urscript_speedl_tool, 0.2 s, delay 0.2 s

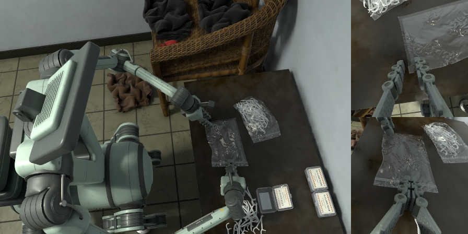R 128 1174 391, 6 60 80, 100 0 -7, 0. L 47 1171 584, 42 90 5, 12 0 -99, 24. Camera 1644, -7 89 46, 100 8 0

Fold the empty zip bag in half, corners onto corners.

speedl(in_tool([0.000, 0.000, 0.000, 0.00, 0.00, 0.00]), a=5) # right
rq_move(255) # right
speedl(in_tool([0.000, 0.000, 0.000, 0.00, 0.00, 0.00]), a=5) # left
rq_move(203) # left
